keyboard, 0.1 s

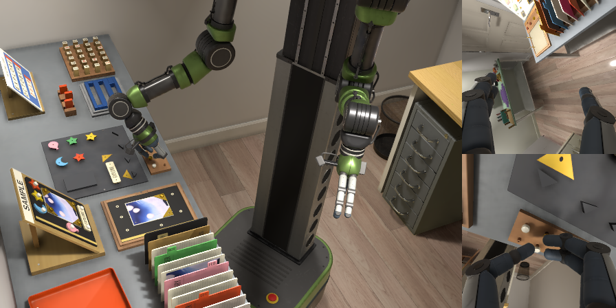R -158 1402 1488, 17 96 22, -84 3 54, 11, tips 0 -15 130, 12 14 130, -12 14 130. L 352 1094 997, -16 65 -74, 13 76 64, 126, tips 0 75 145, 12 -74 147, -12 -74 147. Base. Camera 1434, 5 68 73, 100 -8 0

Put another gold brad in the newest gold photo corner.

R> f5 w1
